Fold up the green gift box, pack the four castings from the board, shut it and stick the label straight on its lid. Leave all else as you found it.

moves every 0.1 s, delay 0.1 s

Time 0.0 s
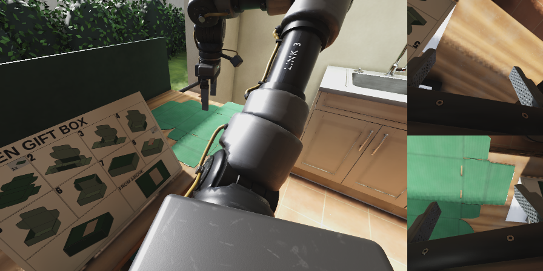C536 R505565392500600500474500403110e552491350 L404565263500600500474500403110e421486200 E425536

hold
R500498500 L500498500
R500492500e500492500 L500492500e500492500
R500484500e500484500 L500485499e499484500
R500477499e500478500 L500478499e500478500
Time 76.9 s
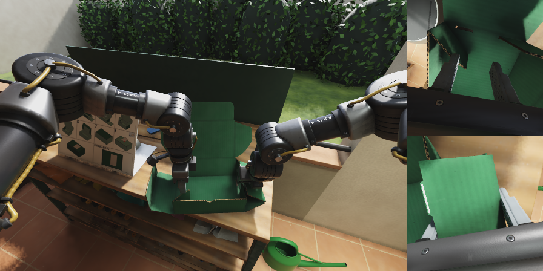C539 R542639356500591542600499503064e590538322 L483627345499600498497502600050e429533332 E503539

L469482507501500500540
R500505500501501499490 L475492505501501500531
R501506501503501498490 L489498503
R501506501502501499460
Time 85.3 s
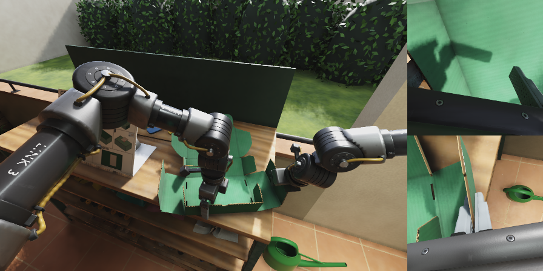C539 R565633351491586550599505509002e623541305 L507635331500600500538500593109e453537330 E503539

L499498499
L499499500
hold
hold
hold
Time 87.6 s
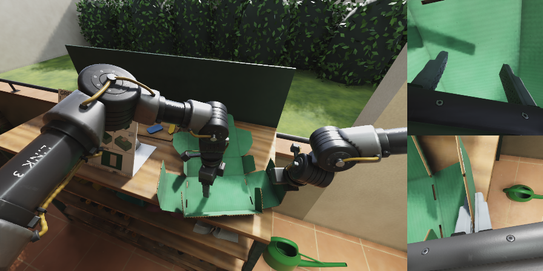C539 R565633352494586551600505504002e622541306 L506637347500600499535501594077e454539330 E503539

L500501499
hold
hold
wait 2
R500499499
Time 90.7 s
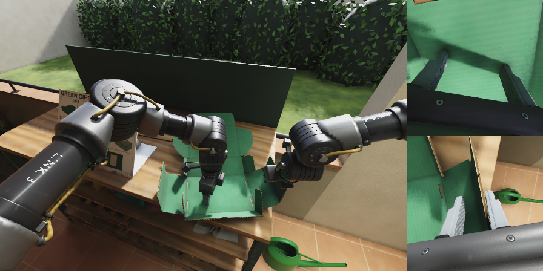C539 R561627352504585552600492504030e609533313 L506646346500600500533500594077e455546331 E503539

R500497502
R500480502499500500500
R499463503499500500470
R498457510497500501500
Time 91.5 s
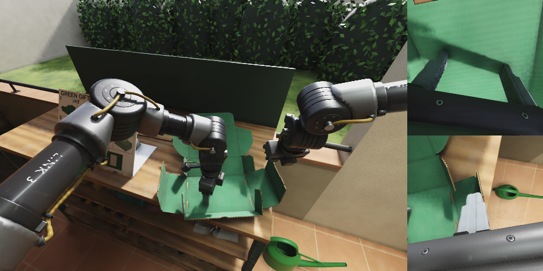C539 R560610359504590544600494504000e608520310 L506646346500600500533500594077e455546331 E503539

R490515542484501502500
R489528532484501502500
R488539522486500502500
R488540508492500501500
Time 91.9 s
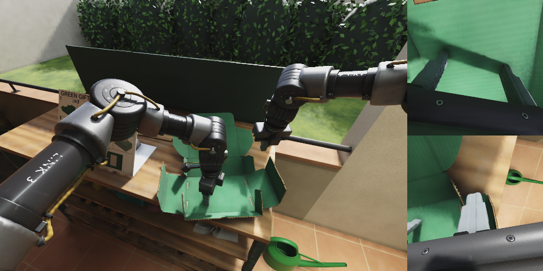C539 R556616375501598521600498504000e594527318 L506646346500600500533500594077e455546331 E503539

R487535498
R479522492500500500500
R471510493
R469503496500500500500
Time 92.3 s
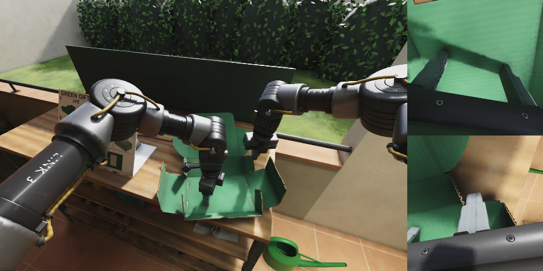C539 R550629376500599514600500504000e586537323 L506646346500600500533500594077e455546331 E503539

R473502498
R484501500
R497500501
R517496504
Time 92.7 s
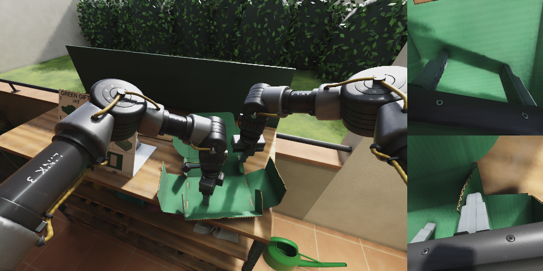C539 R539630374500599514600500505000e579538324 L506646346500600500533500594077e455546331 E503539

R530490507501500500500
R524479512506500501500
R507473516511500501500e515480492
R492484521513500500500
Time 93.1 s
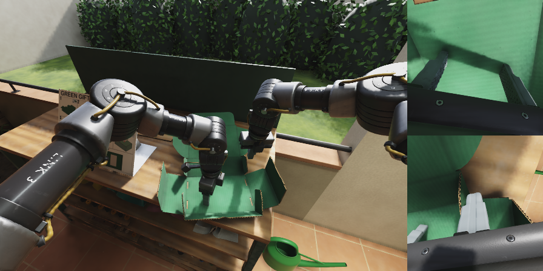C539 R547626377499598518600500504000e586535322 L506646346500600500533500594077e455546331 E503539

R484501523513500500500
R487508516508500501500
hold
R500501502501500500500
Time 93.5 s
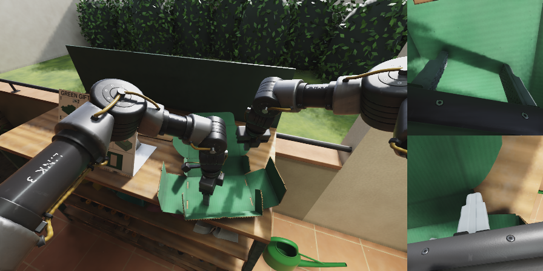C539 R544622384499594533600500505000e585533322 L506646346500600500533500594077e455546331 E503539

hold
hold
R499506491
R499510480
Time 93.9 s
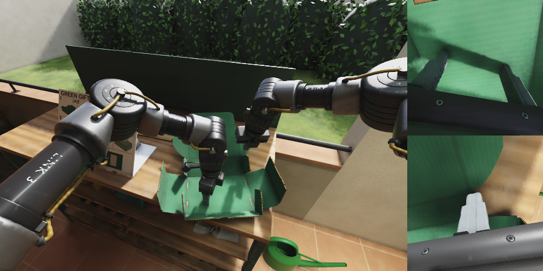C539 R543622384499594534600500505000e585533322 L506646346500600500533500594077e455546331 E503539

R500506473
R501499472
R502500469
R502504468
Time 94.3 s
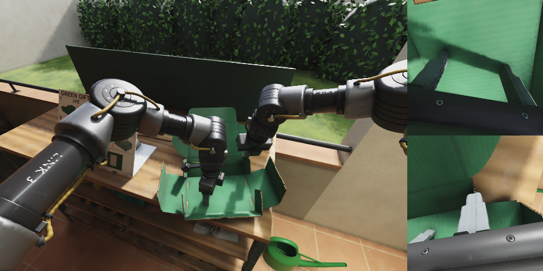C539 R543624374498594535600500504000e590532321 L506646346500600500533500594077e455546331 E503539

R502508469
R501510475e506500498 L499506499500500500532
R501508485e503499499 L499490499
R500504495 L499471498
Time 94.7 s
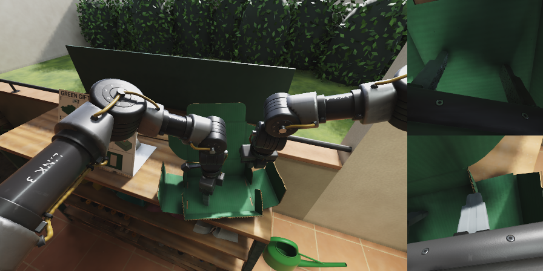C539 R544625362498594535600500505000e595532319 L506646346500600500533500594077e455546331 E503539

L497456497500498500500
R500502499 L493453494500495500500
R500504496 L487457491500491500500
R500507492 L480462488500486500500
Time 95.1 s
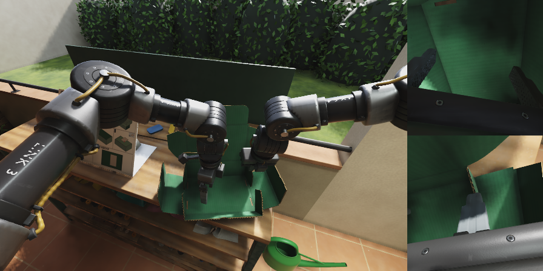C539 R544626360498594534600500505000e595531318 L505631344500600500530500595109e451536330 E503539

R500509491 L473474484500484500500e469481498
R501509492 L467486482499484501500e467486498
R501508496 L463498480499484501500
L462504481499485500500
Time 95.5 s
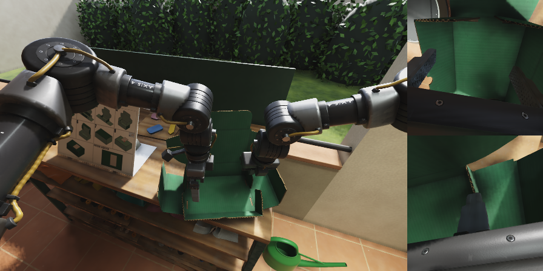C539 R544628357498594535600500505000e596533319 L494620338500600501510499600109e438527330 E503539

L475505487499490500500
hold
hold
hold
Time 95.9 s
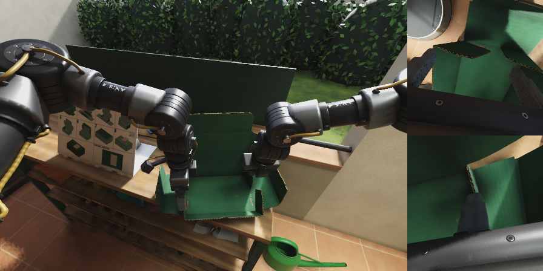C539 R544628356499594535600500505000e597533319 L484621332500600500495500600109e428528330 E503539

hold
hold
L499501502
hold
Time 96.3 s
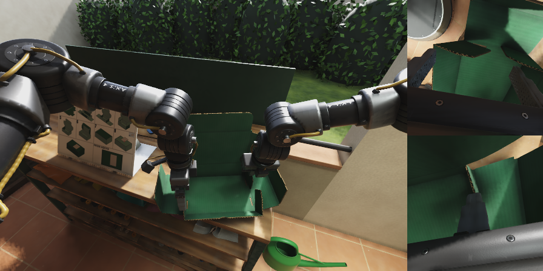C539 R544628356498594535600500505000e596533319 L484621333500600500495500600109e428528330 E503539

L501501501
L501501501
hold
hold
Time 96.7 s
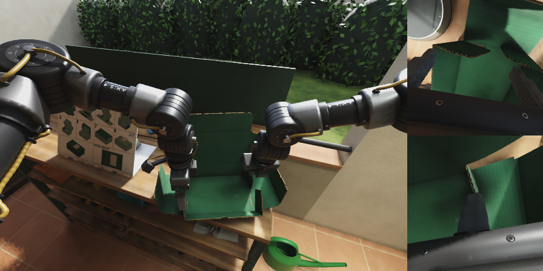C539 R544628356498594535600500505000e596533319 L484621333500600500495500600109e428528330 E503539

L498507512500500500485
L497513523500500500460
L496514525
L498510521500500500460
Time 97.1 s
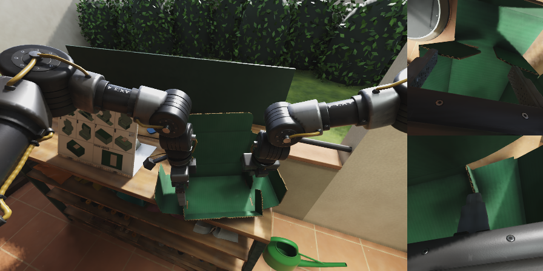C539 R544628356498594535600500505000e596533319 L483624339500600500495500600098e428530330 E503539

L499511517501500500460
L500513514501500500469
L500514510
L501513507
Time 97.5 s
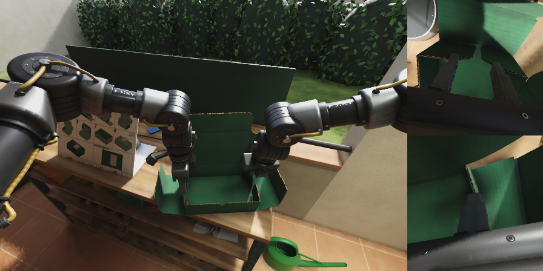C539 R544628357498594535600500505000e596533319 L483628345500600500495500600045e429533331 E503539

L506511502
R502501501500500500530 L510512501
R511483502502500503500 L509512501
R521463504504500505540
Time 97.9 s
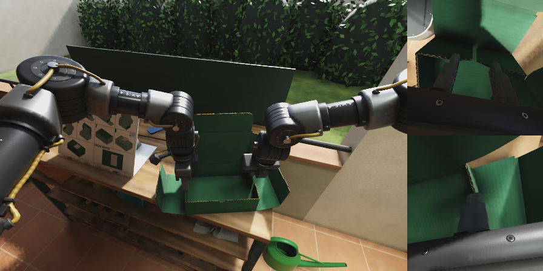C539 R545628356498594535600500505003e597533319 L485629347500600500495500600044e431535332 E503539

R527458503505500508540
R529465503504500511540
R530479504502500515531e558503462
R532490505500500518500
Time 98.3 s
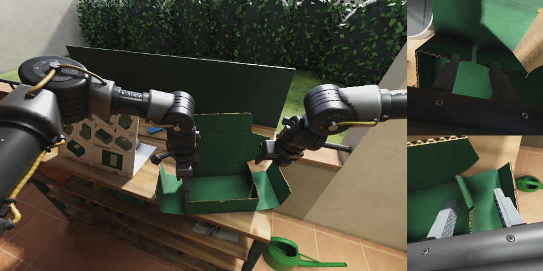C539 R556612357486590541599513505061e614527308 L485629347500600500495500600045e431535332 E503539

R531501504499500520500
R530506504498500520500
R528512503499500520500
R525516503499500520500
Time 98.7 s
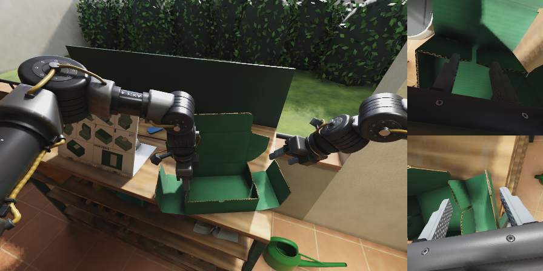C539 R568612358462583540592540504070e636536292 L485629347500600500495500600045e431535332 E503539

R524521503499500520500
R522520504499500519500
R514514503499500512500
hold
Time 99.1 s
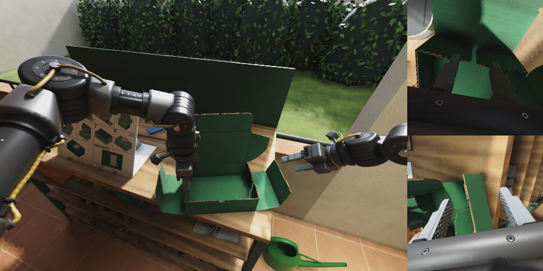C539 R578619358441570539578563504070e647549279 L485629347500600500495500600045e431535332 E503539

R499501502
hold
R500501502500500500500
R502511502500500504500
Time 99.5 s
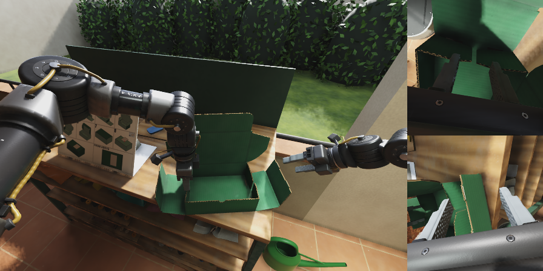C539 R578620358440570539577564504070e648551278 L486629347500600500495500600045e431535332 E503539

R504529502499500510500
R504541501499500512500e499526502
R502539501500500508500
R491528501
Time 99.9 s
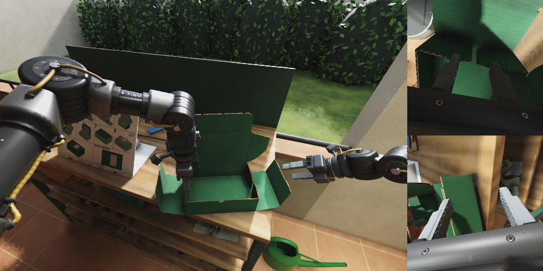C539 R579631358432562539568573504070e647557278 L485629347500600500495500600045e431535332 E503539

R476514500500500501500
R464505499
R459503499
R460503499
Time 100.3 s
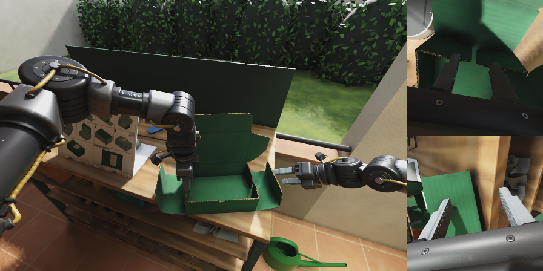C539 R569637358430560539567574504070e645562282 L485629347500600500495500600045e431535332 E503539

R466502499
R475498500500500500503
R483491501500500499503
R489486501500500497497
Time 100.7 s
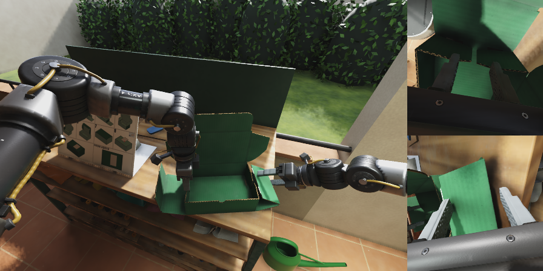C539 R557636357431561539567574504072e641564287 L485629347500600500495500600046e431535332 E503539

R489483501500500496500e495483509
R485483501500500494486e494481510
R482485501500500492500
R480488501500500492492
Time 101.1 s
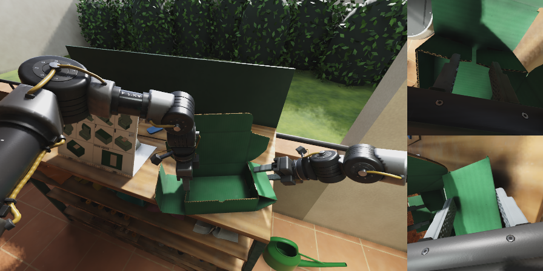C539 R551629357435565540572569504060e639559290 L485629347500600500495500600044e431535332 E503539

R478491501500499495500
R481494501
R490497501500500499500
hold
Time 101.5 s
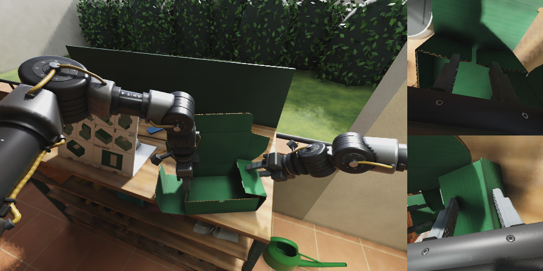C539 R544625356439569539576564504052e635554296 L485629347500600501495499600044e431535332 E503539

hold
hold
R493501501499500498495
R487501501499500495500
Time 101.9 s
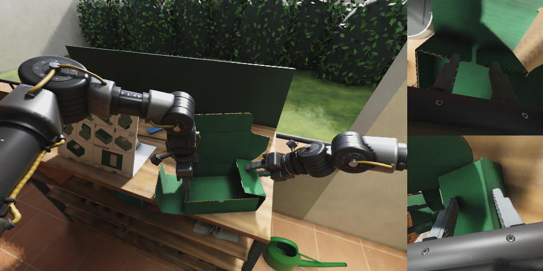C539 R544625356440569540577564504052e634554297 L485629347500600501495499600044e431535332 E503539

R487502501500500490500
R493505502501500484506
R497508502501500481500e470477524
R498511502501500480496
